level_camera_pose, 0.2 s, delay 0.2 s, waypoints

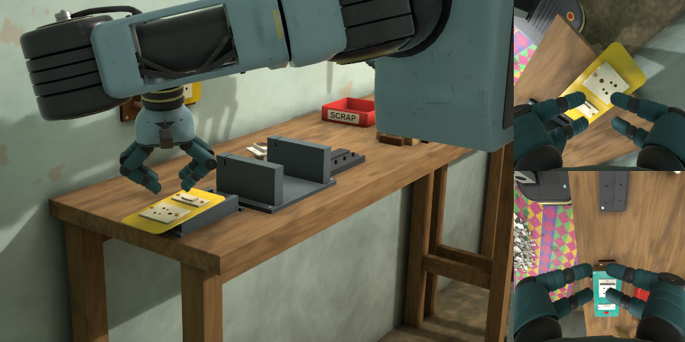R 265 291 1483, 0 100 0, -79 0 62, 14, tips 19 -15 109, 19 15 109, -19 15 109, -19 -15 110. L -125 377 1075, 3 99 10, -99 5 -13, 27, tips 19 20 109, 19 -23 110, -19 -21 109, -19 23 110. Base. Camera 434, 0 31 95, 100 0 0
R566573621500600500421500562014t500500500i500500500m500500500r500500500 L469594519503599510401505487027t500500500i500500500m500500500r500500500 B500500500

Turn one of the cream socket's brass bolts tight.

R566573621500600500421500561013 L468594518501599511409506459015t500496500i500507499m500504500r500493499 B499500500
